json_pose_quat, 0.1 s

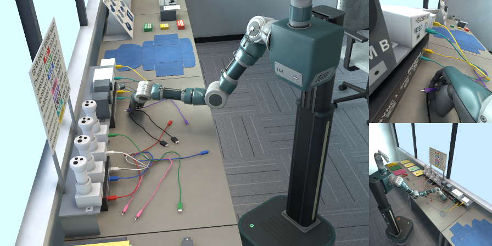R 437 -662 19, 35 -24 -90, -56 -83 0, 0, tips 11 36 105, 19 54 107, 7 45 63, -10 43 56, -22 42 51. Base. Camera 1193 981 1168, -45 -69 -57, -82 57 -5
{"arm": {"position": [0.437, -0.662, 0.019], "rotation": [0.064, 0.933, -0.287, 0.210], "gripper": 0.000, "thumb": [0.011, 0.036, 0.105], "index": [0.019, 0.054, 0.107], "middle": [0.007, 0.045, 0.063], "ring": [-0.010, 0.043, 0.056], "little": [-0.022, 0.042, 0.051]}, "base": [0.000, 0.000, 0.000]}

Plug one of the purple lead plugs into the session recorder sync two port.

{"arm": {"position": [0.439, -0.662, 0.019], "rotation": [0.065, 0.932, -0.288, 0.208], "gripper": 0.001, "thumb": [0.016, 0.041, 0.103], "index": [0.020, 0.046, 0.102], "middle": [0.007, 0.046, 0.062], "ring": [-0.011, 0.043, 0.056], "little": [-0.022, 0.042, 0.050]}}
